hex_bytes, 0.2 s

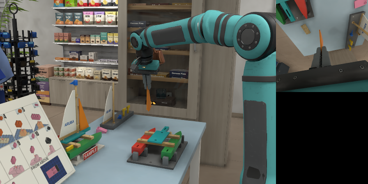R 46 266 1339, 11 94 32, -94 0 34, 3. Base. Camera 1258, 0 21 98, 100 -1 0

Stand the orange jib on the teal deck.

9D062478A8167F97F6FFF800800800
